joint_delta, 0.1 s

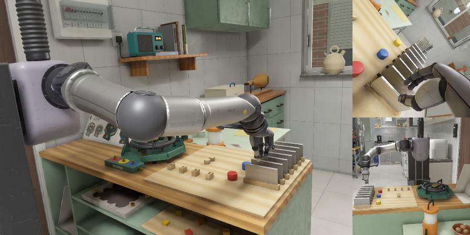R joints 122 107 52 98 -94 -43 -9, 426 -476 102, 9 0 -100, 100 1 9, 17, tips 12 25 105, 20 55 106, 5 54 105, -8 34 55. Torso joints 838. Base. Camera -287 -789 390, 74 65 -20, 65 -76 -8

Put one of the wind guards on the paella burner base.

R499500497502496504503501t500499500i500500500m500500500r500500499 B500500500
